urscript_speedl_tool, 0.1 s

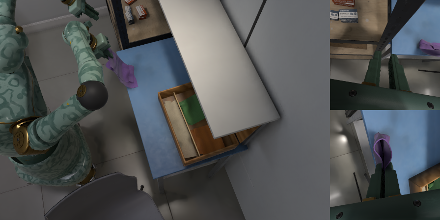R -239 977 671, 41 90 16, 84 -44 31, 3. L -309 942 863, 60 80 3, 12 -5 -99, 14. Base. Camera 1144, 0 92 40, 100 0 0

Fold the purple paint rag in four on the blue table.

speedl(in_tool([0.003, 0.023, -0.085, 0.16, 0.06, -0.03]), a=5) # right
rq_move(255) # right
speedl(in_tool([0.000, 0.000, 0.000, 0.00, 0.00, 0.00]), a=5) # left
rq_move(222) # left
set_base([0.000, 0.000, 0.00])
